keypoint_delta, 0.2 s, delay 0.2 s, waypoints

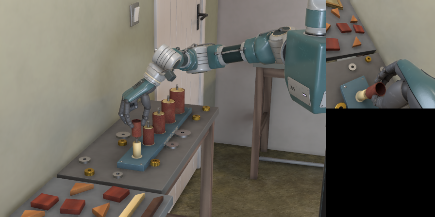R -87 615 1582, -1 100 0, -96 -1 -28, 23, tips 15 25 124, 24 62 126, 6 63 125, -10 42 56, -22 42 51. Base. Camera 752, 0 34 94, 100 0 0

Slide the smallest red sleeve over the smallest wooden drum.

R500525499486500498514500506t502518495i498489496m500493497r500499501l501500501 B500500501
